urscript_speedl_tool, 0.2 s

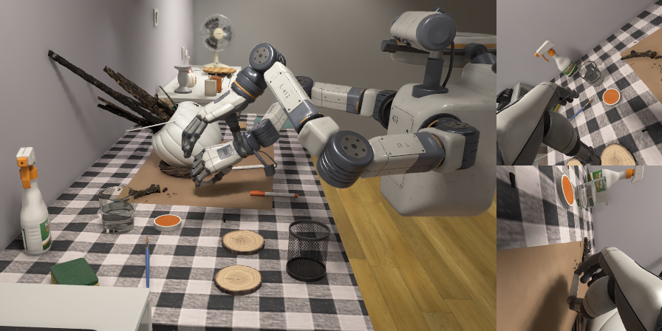R -102 463 1163, -39 78 48, -84 -8 -54, 31, tips 14 25 124, 22 75 126, 4 69 125, -12 67 122, -28 69 109. L -62 296 925, 0 100 0, 100 0 6, 96, tips 15 12 123, 21 -106 124, 4 -106 125, -13 -107 122, -28 -104 102. Camera 507, 1 33 94, 100 -3 0

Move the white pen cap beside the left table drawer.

speedl(in_tool([0.082, -0.051, -0.006, 0.01, 0.04, -0.01]), a=5) # right
rq_move(213) # right
set_thumb([0.004, -0.007, -0.001]) # right
set_index([0.000, 0.000, 0.000]) # right
set_middle([0.000, 0.000, 0.000]) # right
set_ring([0.000, 0.000, 0.000]) # right
set_little([0.000, 0.000, 0.000]) # right
speedl(in_tool([0.000, 0.000, 0.000, 0.00, 0.00, 0.00]), a=5) # left
rq_move(0) # left
set_thumb([0.000, 0.000, 0.000]) # left
set_index([0.000, 0.000, 0.000]) # left
set_middle([0.000, 0.000, 0.000]) # left
set_ring([0.000, 0.000, 0.000]) # left
set_little([0.000, 0.000, 0.000]) # left
